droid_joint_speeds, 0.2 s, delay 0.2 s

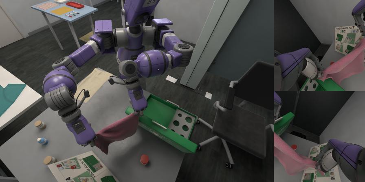R joints 109 45 -64 68 82 -73 -7, 651 -270 1101, 0 0 -100, 89 46 0, 2, tips 13 32 125, 24 49 125, 6 50 125, -10 43 56. L joints 125 5 -88 83 63 -98 93, 557 -68 1102, 0 0 -100, -95 -32 0, 1, tips 13 -35 125, 23 -50 125, 6 -52 125, -10 -43 56. Torso joints 448. Base. Camera 843 -119 1648, -60 11 -79, 16 99 1

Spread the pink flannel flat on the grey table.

[0.00, -0.01, 0.00, -0.02, 0.00, 0.00, -0.01, 1.00, -0.005, 0.003, 0.000, 0.000, 0.000, 0.000, 0.000, 0.000, 0.000, 0.000, 0.000, 0.000, 0.00, 0.00, 0.00, -0.01, 0.00, 0.01, -0.01, 1.00, 0.000, 0.000, 0.000, 0.000, 0.000, 0.000, 0.000, 0.000, 0.000, 0.000, 0.000, 0.000, 0.000, -0.010, 0.079, -0.37]
